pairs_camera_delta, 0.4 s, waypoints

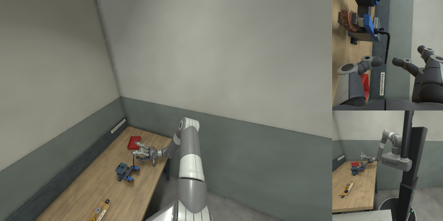R -241 366 890, -99 7 -14, 2 -82 -58, 22, tips 0 -24 158, 30 88 178, 0 22 160, -30 127 155. Base. Camera 937, 0 -83 -56

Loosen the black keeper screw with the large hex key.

position x=+16 y=-2 z=-11 rotation rx=+23.8 ry=-1.0 rz=-6.3 grip=-1 index index_x=+0 index_y=-5 index_z=+0 middle middle_x=+0 middle_y=+1 middle_z=+0 ring ring_x=+0 ring_y=+1 ring_z=-1 | base forward=+0 left=+0 turn_left=+0.1
